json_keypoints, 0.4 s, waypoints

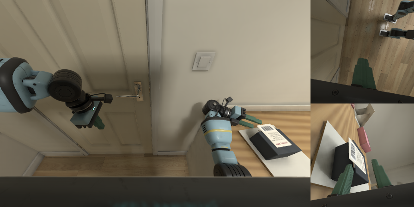R 419 -482 114, -39 -91 -10, -18 -3 98, 40. L 364 225 176, 0 -10 -99, -100 0 0, 0. Base. Head 0 46. Camera 114 0 568, 70 0 -72, 0 -100 0
{"right": {"points": [465.6, -372.4, 126.2, 424.1, -481.3, 84.7, 413.0, -483.0, 143.5]}, "left": {"points": [364.1, 237.5, 295.4, 354.3, 225.4, 176.0, 374.3, 225.3, 176.0]}, "base": [0.0, 0.0, 0.000], "head": [0.001, 0.801]}

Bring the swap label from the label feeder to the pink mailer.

{"right": {"points": [467.3, -398.3, 104.2, 426.2, -507.3, 62.8, 415.2, -509.1, 121.5]}, "left": {"points": [364.3, 237.5, 295.4, 354.5, 225.4, 176.0, 374.6, 225.4, 176.1]}, "base": [-0.1, 0.0, 0.000]}
